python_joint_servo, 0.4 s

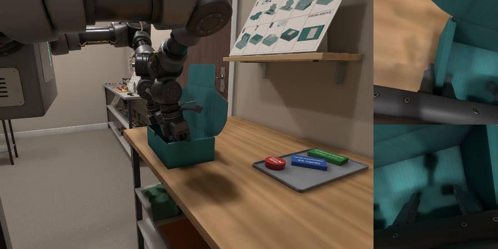R joints 98 5 -121 109 -62 -15 14, 485 -72 17, 25 -1 -97, -5 -100 0, 66. L joints 99 7 -122 113 -63 -26 13, 499 87 25, 39 -1 -92, -2 -100 0, 10. Torso joints 690. Base. Camera 201 -706 297, 41 87 -26, 91 -43 0
right.servo_j([1.716, 0.083, -2.109, 1.897, -1.090, -0.268, 0.251])
right.gripper.move(0.066)
left.servo_j([1.725, 0.114, -2.136, 1.979, -1.098, -0.454, 0.230])
left.gripper.move(0.010)
torso.move(0.690)
base.move(0.000, 0.000, 0.000)

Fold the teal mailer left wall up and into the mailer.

right.servo_j([1.700, 0.084, -2.116, 1.880, -1.077, -0.267, 0.233])
left.servo_j([1.732, 0.103, -2.164, 1.987, -1.083, -0.493, 0.248])
left.gripper.move(0.035)
torso.move(0.688)
